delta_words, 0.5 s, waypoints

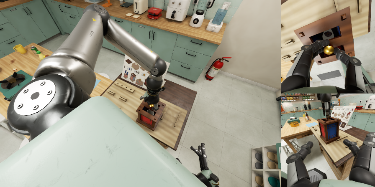R 230 640 56, -50 14 86, 87 0 50, 85, tips 0 -52 145, 23 100 131, 0 50 147, -23 100 131. L 65 627 334, 1 100 0, 55 -1 -83, 22, tips 0 22 144, 23 -5 146, 0 -17 147, -23 -83 143. Base. Head 42 55. Camera 854, 0 83 57, 100 0 0

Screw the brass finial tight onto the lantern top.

R open 1t500499500i500502498m500500500r500502498 L away 5 cw 46 close 15t500488496i500506497m500511496r500500500 B500500500 E499500
